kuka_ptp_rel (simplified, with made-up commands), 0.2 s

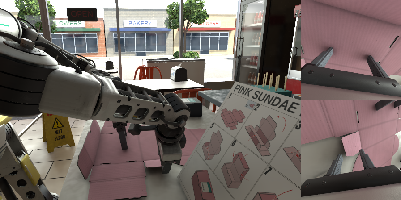R joints 65 38 -86 65 106 -57 19, 528 -179 37, 4 49 -87, 6 87 49, 50. L joints 55 18 -83 88 50 -82 66, 433 31 16, 14 -1 -99, 7 100 0, 100. Torso joints 448. Base. Camera 384 -688 357, 20 95 -25, 98 -21 -2

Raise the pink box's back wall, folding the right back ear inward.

R: PTP_REL {A1 -0.29, A2 -1.18, A3 -0.02, A4 -0.69, A5 -0.10, A6 0.43, A7 0.80}
R: GRIP(45.7)
